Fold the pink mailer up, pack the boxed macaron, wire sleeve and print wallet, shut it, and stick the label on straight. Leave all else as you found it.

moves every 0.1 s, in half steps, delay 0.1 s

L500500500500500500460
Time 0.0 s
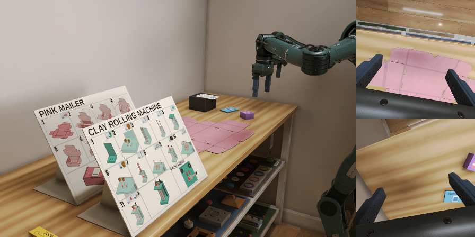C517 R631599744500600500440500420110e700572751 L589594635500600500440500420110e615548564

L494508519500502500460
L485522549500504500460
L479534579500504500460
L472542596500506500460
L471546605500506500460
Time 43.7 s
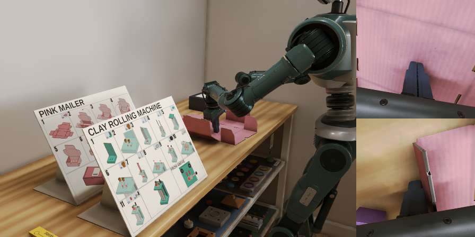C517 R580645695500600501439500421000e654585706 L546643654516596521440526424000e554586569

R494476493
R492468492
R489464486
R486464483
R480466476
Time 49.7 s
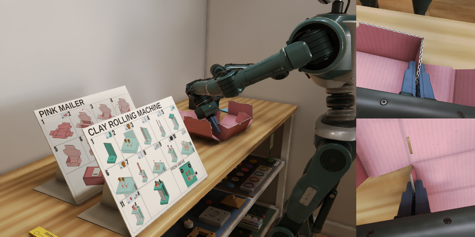C517 R548634689497600503438501422002e624578697 L544635627549579462438500421003e548571582

R504496491512496518500e533508519 L479538517
R506496490515498521500 L486532511
R508496490520498524500 L495518503503500505500
R510496490522498528500 L502508500506500511500
R512498489523496530500 L505500495514500519500
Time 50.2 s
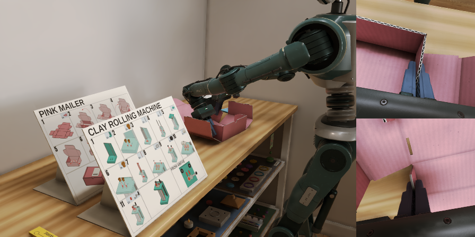C517 R550633687478596519438501422002e634581701 L542638629546581463438500422003e549570585

R512498489522496528500 L508494492520498526500
R510500490520498524500 L510492490526498533500
R508500492519498522500 L510490490529498539500
R509500494516498519500 L510490490532500544500
R507502494514498517500 L512492487535500548526
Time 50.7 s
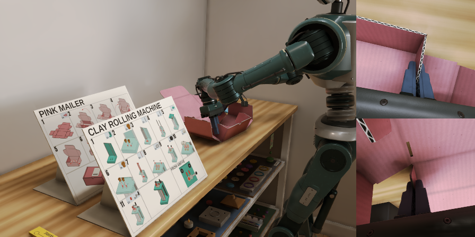C517 R553633685458585533438500421002e641584702 L544635627522596482438500421003e542573564

R505502495511498512500 L512492489529500539500
R503502497508498507500 L512496491520500524500
R500502500505500503500 L509498496511500512500
R500502502 L505500495
L478492513497500495500e492486520
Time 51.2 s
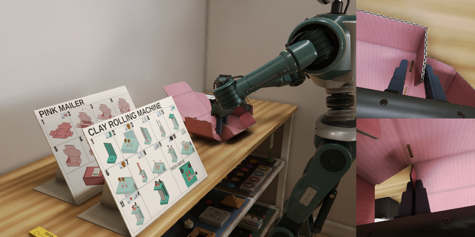C517 R554632684452579538438500421002e645586702 L547634625497600502438500421029e541574548

L443484539491500488500
L421482558488500484500
L417486561488500484500
L421488558489500486500
L431490552489500488500
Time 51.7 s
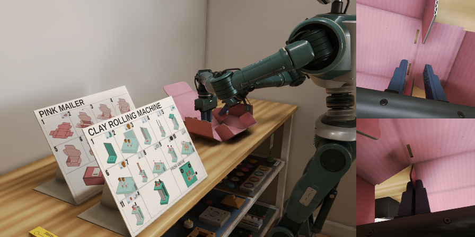C517 R554632684452579538438500421002e645586702 L529630638510599493438500421029e540568568

L444494545492500490495
L462500533494500493500
L486506519498500498495
L500508508
L502506502500500502495
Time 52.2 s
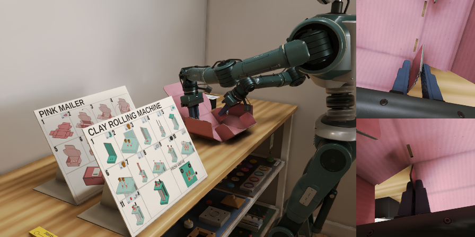C517 R554632684452579538438500421002e645586702 L521630645515598488438500421020e545563585

hold
L500500500500500500495
hold
L500500500500500500497
hold
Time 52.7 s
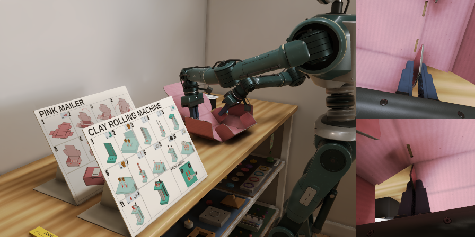C517 R554632684452579538438500421002e645586702 L521630645515598488438500421006e545563584

L500500500500500500497
hold
hold
R498502502502500500526
R500500502
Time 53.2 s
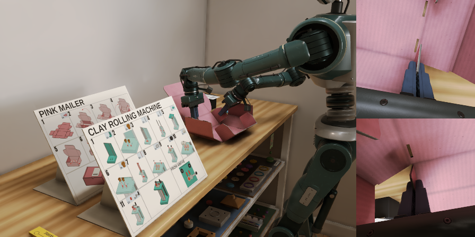C517 R554632684452579538438500421003e645586702 L521630645515598488438500421002e545563584

hold
hold
hold
hold
hold
R502496500
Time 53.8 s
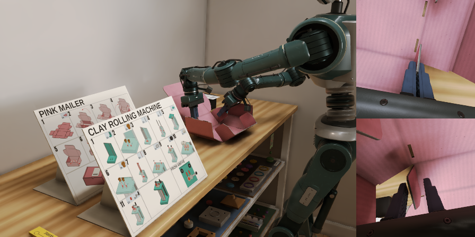C517 R554633684452579538438501421028e645586702 L521630645515598488438500421002e545563585

R505492497
R516474488 L500504500
R526458478500498500500e507488513 L500506500502500502500
R530448477502488491500 L503506497509500512500
R529448481506476478500 L508508492518500525500
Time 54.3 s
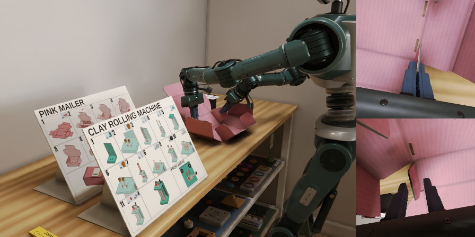C517 R558626681452579538440501420028e646584704 L521630645515598488438500421002e544564582

R527452482507464468518 L512510487525500531500
R528462478509446457500 L513512485528500535500e477520403
R532474477510432451500 L515514484529500539500
R535486474507426449500 L517516482529500539500
R539496471504424452500 L515518484529500539500
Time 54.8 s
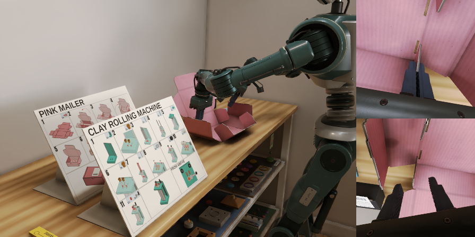C517 R566616676467591526485522404046e641574710 L525631642484598513438500421002e539570558

R540504469501420457500 L513520485529500539500
R538510469495420460500 L512518489525500531500
R537514472492420463500e492476510 L509512494514500517500
R535516474488424466500
R526514480489440476500
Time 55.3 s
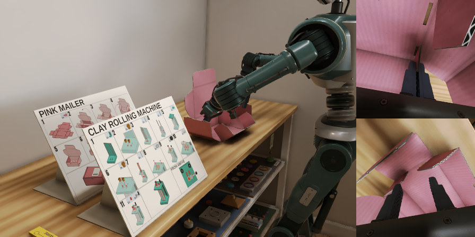C517 R576618668491599507560511421046e639568713 L528634640459586532439500421002e541575548

R517510486490458484500
R508506492494480493500
R502502498
R500500500500500500500
hold
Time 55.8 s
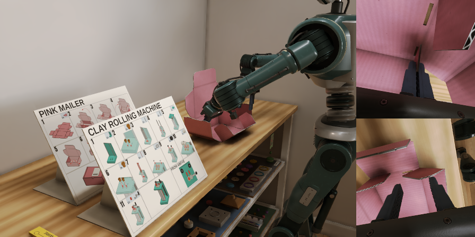C517 R580619665500600500579500438046e638567713 L528634640459586532439500421002e541575548

R500506500500500500485
R504522499
R506532499
R501526504
R490516510
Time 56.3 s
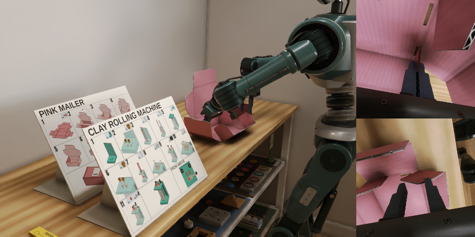C517 R581624665500600500579500438031e639569713 L528634640459586532439500421002e541575548

R474510520
R463514528
R460520533
R464524532
R466528530502498500500
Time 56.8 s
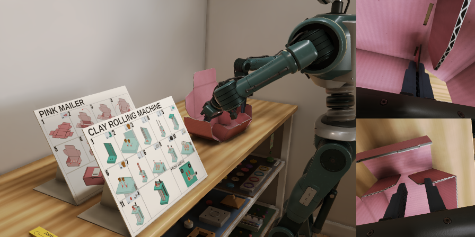C517 R572625672500600499579500438031e636568711 L528634640459586532439500421002e541575548

R472530522
R485526507
R497522495
hold
R503518495 L500504500500500498522
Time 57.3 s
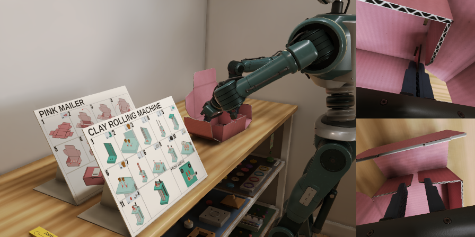C517 R567628674499600501579501439030e634569710 L528634640459586532439500421002e541575548

hold
L502502498
L502496498
L507482494
L519454486
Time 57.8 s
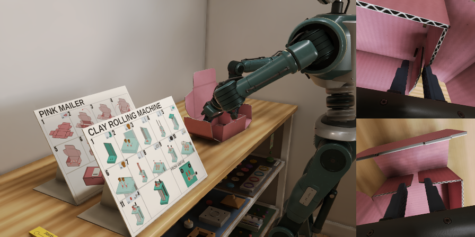C517 R567628674499600501579501439031e634569710 L529633639460586532439501421024e541574547

L520426469500500500531
L497410447e480452447
L466412430
L441426419
L428452413500502502500
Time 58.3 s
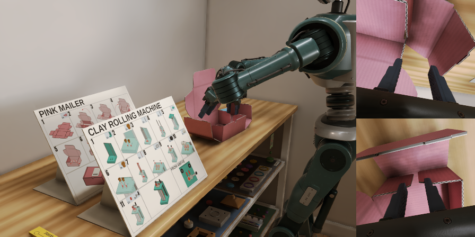C517 R567628674499600501579501439031e634569710 L527614626460586532439501421051e538566537

L418482414
L419518417
L427560430500498502500e521490446
L441582447
L465580469
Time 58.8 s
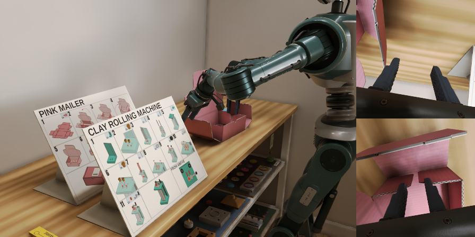C517 R567628674499600501579501439031e634569710 L506620605458585533439500421055e542558514

L482558485
L495530495
hold
hold
L513494522510500492500
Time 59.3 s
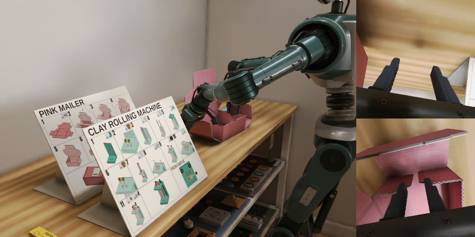C517 R567628674499600501579501439031e634569710 L504627603458585533438500421055e543560514

L527488541521500483500
L538484551526500480500
L538482553528500478500
L549484567537500472500
L558486577546500465500e502514508
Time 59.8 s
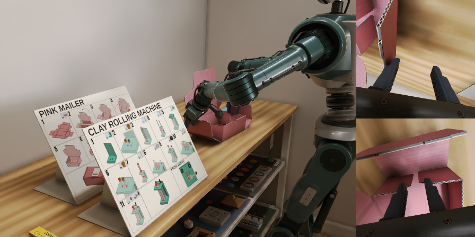C517 R567628674499600501579501439031e634569710 L512623614472582550441526424055e544561514

L557502574542502468500
L544518560530502477500
L535528548515500486500
L529526539
L528516537497500503500
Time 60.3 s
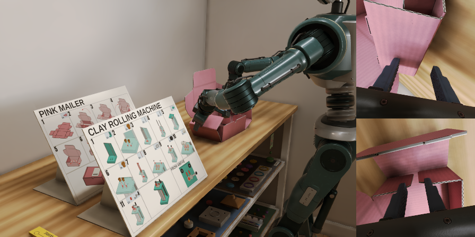C517 R567628674499600501579501439031e633569710 L525626631488569571450557435055e545569520

L531504538489502506500
L531500538480502512500
L524502534477500517500
L515502521485500514500
hold
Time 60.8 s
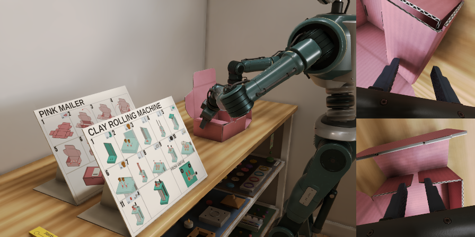C517 R567628674499600501579501439031e633569710 L532626639481576562444544429055e544574529

L498502500498500500500
hold
L500504502497500503494
L504512507479500515500
L509522512461500529489
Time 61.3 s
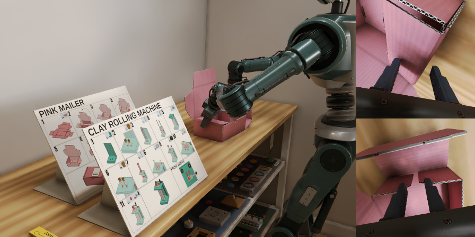C517 R567628674499600501579501439031e634569710 L533627640477579556442536427049e544575534

L504530507460500531500
R505518497500500498491 L498534498467500526500e498506556
L490540492475500518500e500504537
R505516497 L485536489482500512467
R505516497 L485530487
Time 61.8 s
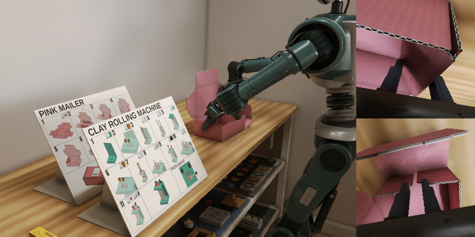C517 R567629674499600501579501439021e634569710 L532635639459585534438502421033e543578546

L485524489497500503500
L488520490
L491518496
L494516499498498498495
hold
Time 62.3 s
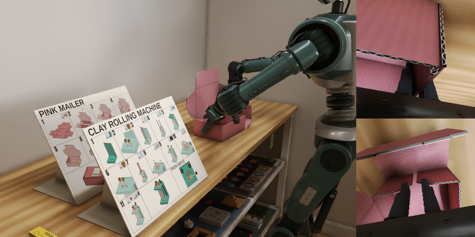C517 R567629674499600501579502439021e634569710 L530637638458585533438500421009e544578546

hold
hold
hold
R504516499
hold
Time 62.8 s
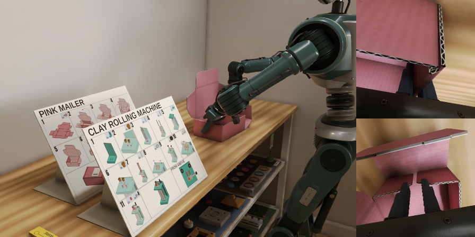C517 R567629674499600501579501439021e634569710 L530638638458585533438500421009e544578546

hold
hold
hold
L496530501496500501500
L496544501493500504500
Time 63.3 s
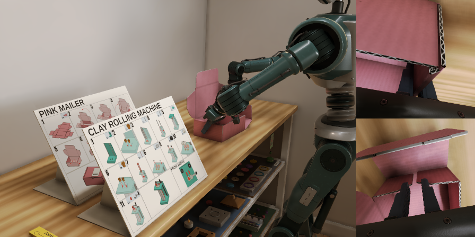C517 R567629674499600501579501439021e634569710 L530638638458585533438500421009e544578546

L496554499
L498558498492498502505
L499556496
L499556496492498502500
hold
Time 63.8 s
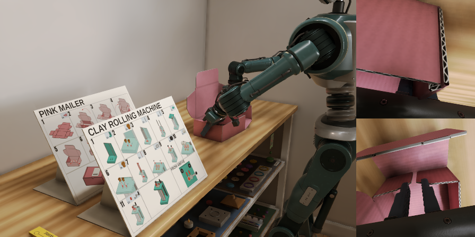C517 R567629674499600501579502439021e633569710 L530640638458585532438499422010e545579547

L498552498495498503519
R495504503500500498500 L497504503500500500500
hold
hold
R502508500
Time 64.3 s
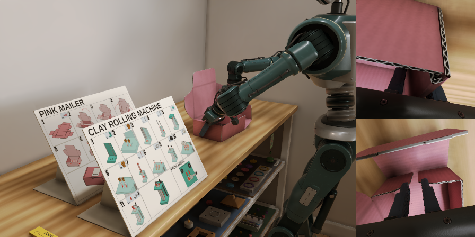C517 R567628675499600501579501438021e633569710 L530640638460586532437500422029e544579547

L498508500501500504481
hold
hold
hold
L500508502502500502500
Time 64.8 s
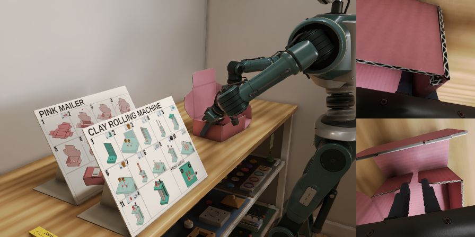C517 R567628675499600501579501439022e633569710 L530640638459586531438499422010e544579547

hold
R502510500
R502516500
R502520500500500500493
R504520499
R504518499
hold
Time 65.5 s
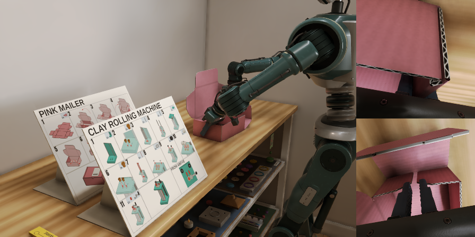C517 R567629674498600501579502439015e634569710 L530640638459585532438499422010e544579547

hold
hold
R504516499 L498512500499500504497
L498516500499500506500
L498524498499500506500
L498532498
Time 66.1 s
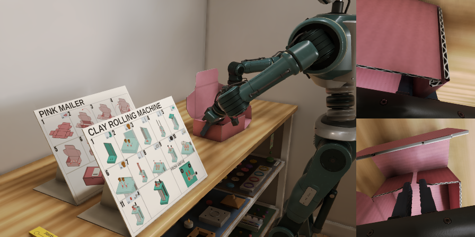C517 R567629674498600501579502439014e634569710 L530640638458585532438499422009e544579547

L496540499497498507500
L496544499
L496548499
L498550498
hold
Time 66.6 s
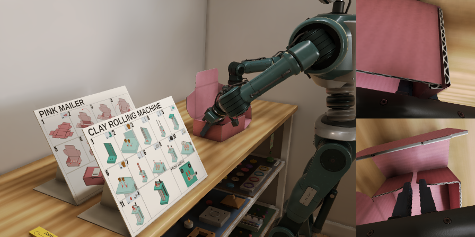C517 R567629674498600501579503438014e634569710 L529640638458585532438499422010e545580547

hold
L498550498495498507511
L498550498493498508500
L498552498
L496550501
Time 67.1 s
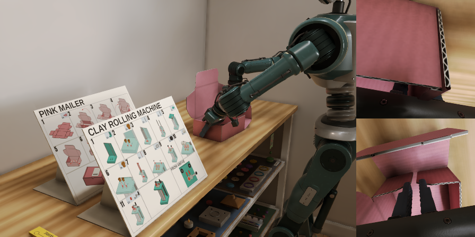C517 R567629674498600501579503438014e634569710 L529641638458585530438496422020e545580548

R497504503500500500500 L497504503500500500500
L497504503500500500500
hold
hold
hold
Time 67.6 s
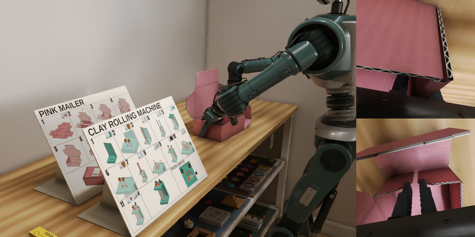C517 R566629675497600501579503438014e634569710 L529641638459586529437496422020e544580548

R500502500500500498500
R500492500 L502512500505498505500
R500474500 L504518499508498507500
R502450502
R506434509500506502500
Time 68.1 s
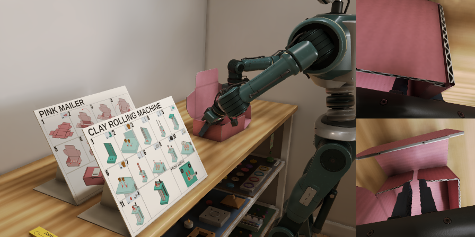C517 R567625675498600501579502438014e633568710 L529640639456584531438497422020e545580548

R520438528501532512500
R538452545501562522540 L505520495
R549468557498578529500
R550478559495580532500
R550492561489580533500
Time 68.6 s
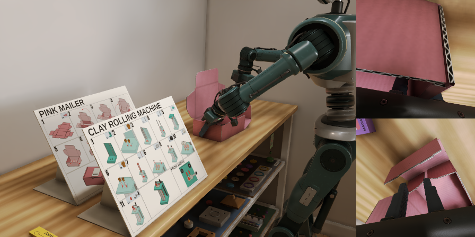C517 R576612686480598506536513408037e653564719 L529641639457585531438497422020e545580548

R546506562485578534500
R539528559483576534500
R530546555479576535500
R518560547475574536500e576492492
R507564540473570537500
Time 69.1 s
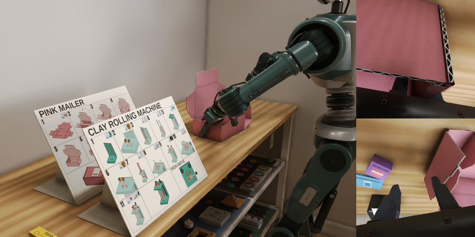C517 R586619701456589513465496406054e680561719 L529641639457585531438497422020e545580548

R498558527476556532500
R496544517481540525500
R496524509488522513500
hold
hold
